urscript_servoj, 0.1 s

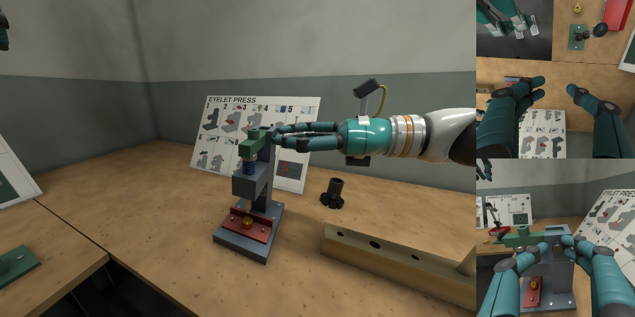R joints 54 58 -49 109 135 -17 16, 498 -12 200, 30 95 -14, 95 -30 0, 21, tips 0 -20 145, 12 16 146, -12 20 146. L joints 88 107 -43 128 118 -98 -55, 337 328 338, 1 -2 -100, 25 97 -1, 33, tips 0 25 145, 12 -24 147, -12 -25 147. Torso joints 432. Base. Head 11 23. Camera 194 18 281, 90 17 -39, 19 -98 0
servoj([0.9469, 1.0129, -0.8541, 1.9070, 2.3515, -0.2944, 0.2820]) # right
rq_move(213) # right
set_thumb([0.000, -0.020, 0.145]) # right
set_index([0.012, 0.016, 0.146]) # right
set_middle([-0.012, 0.020, 0.146]) # right
servoj([1.5412, 1.8646, -0.7449, 2.2298, 2.0671, -1.7041, -0.9575]) # left
rq_move(189) # left
set_thumb([0.000, 0.025, 0.145]) # left
set_index([0.012, -0.024, 0.147]) # left
set_middle([-0.012, -0.025, 0.147]) # left
set_torso([0.432])
set_base([0.000, 0.000, 0.0000])
set_head([0.1910, 0.4009])

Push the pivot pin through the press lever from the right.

rq_move(195) # right
set_thumb([0.000, -0.023, 0.145]) # right
set_index([0.012, 0.023, 0.147]) # right
set_middle([-0.012, 0.023, 0.146]) # right
rq_move(188) # left
set_thumb([0.000, 0.026, 0.145]) # left
set_index([0.012, -0.024, 0.146]) # left
set_base([0.000, 0.000, -0.0002])
